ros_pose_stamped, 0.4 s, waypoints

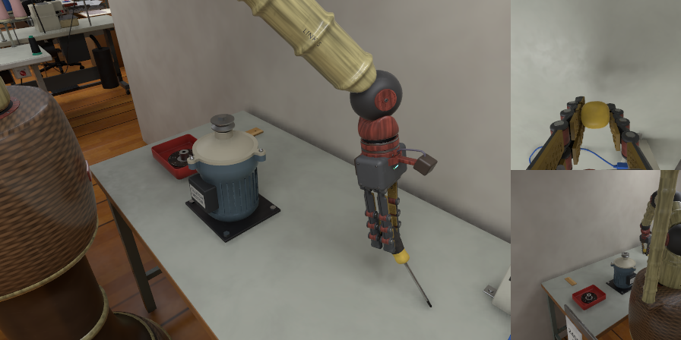R 709 -445 121, 8 -24 -97, 94 33 0, 31. Base. Camera 278 -806 623, 33 76 -55, 90 -43 -5
pose: {position: {x: 0.7089, y: -0.4446, z: 0.1213}, orientation: {x: 0.573, y: 0.810, z: -0.074, w: 0.101}}
gripper: {position: 0.0311}
base: {forward: 0.0000, left: 0.0000, turn_left: 0.000}

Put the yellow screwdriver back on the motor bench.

pose: {position: {x: 0.6940, y: -0.4009, z: 0.0555}, orientation: {x: 0.576, y: 0.817, z: -0.015, w: 0.022}}
gripper: {position: 0.0000}
base: {forward: 0.0001, left: -0.0001, turn_left: 0.000}
